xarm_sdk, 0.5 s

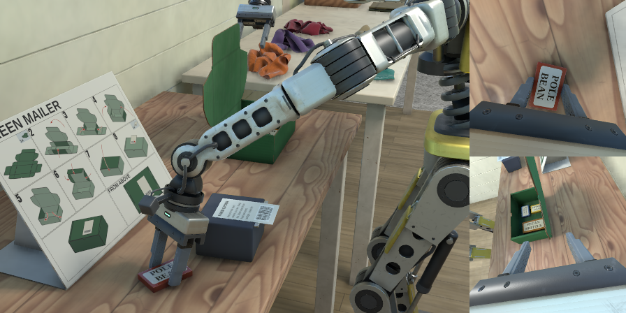R 582 -205 228, -6 70 -71, 100 7 -1, 69. L 410 657 16, 15 27 -95, 88 -48 0, 53. Base. Camera -26 1405 612, 35 -85 -40, -93 -38 0
right.set_servo_cartesian([581.7, -205.1, 228.2, -178.9, -44.8, 93.1])
right.set_gripper_position(529)
left.set_servo_cartesian([409.7, 656.5, 15.8, 179.8, -18.0, 61.6])
left.set_gripper_position(409)
base.move(0.0, 0.0, 0.0)

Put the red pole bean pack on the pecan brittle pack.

left.set_servo_cartesian([417.9, 644.7, 81.7, 179.9, -18.0, 64.9])
left.set_gripper_position(399)
